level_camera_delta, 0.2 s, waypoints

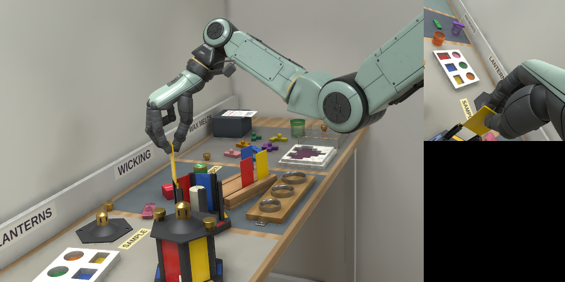R -117 353 1139, -7 100 -3, -97 -8 -23, 0, tips 19 48 148, 31 65 150, 8 65 149, -14 51 67. Base. Camera 562, -2 29 96, 100 8 0

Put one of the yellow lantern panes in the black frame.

R501510500500500500500t502513496i499494498m499494497r500500500 B500500500
